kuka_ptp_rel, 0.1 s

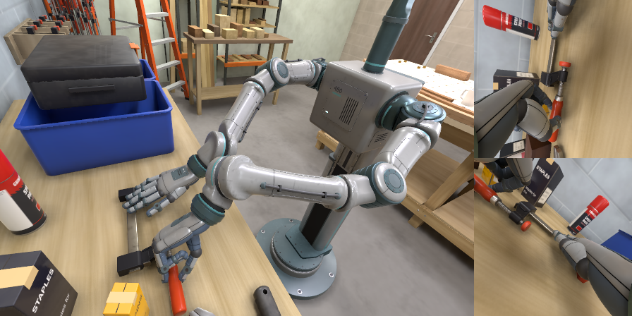R joints 102 -11 42 43 -84 -46 87, 756 62 -23, 23 0 -97, 97 -4 23, 27, tips 55 104 75, 27 141 91, 5 150 97, -18 142 92, -39 120 81. L joints 72 24 126 53 11 76 145, 781 259 20, 19 54 -82, -91 42 6, 0, tips 16 -38 120, 15 -69 122, 7 -32 71, -8 -28 65, -17 -31 57. Torso joints 787. Camera 801 469 470, -40 -68 -61, -89 44 9

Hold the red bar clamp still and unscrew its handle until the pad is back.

R: PTP_REL {A1 -0.08, A2 0.03, A3 0.02, A4 -0.10, A5 0.02, A6 0.06, A7 -0.12}
R: GRIP(23.4)
L: PTP_REL {A1 3.72, A2 -4.86, A3 -0.09, A4 -10.48, A5 2.00, A6 0.27, A7 -4.70}
L: SET_thumb({thumb_x -1.3, thumb_y 3.1, thumb_z 3.7})
L: SET_index({index_x -1.2, index_y -3.4, index_z 2.5})
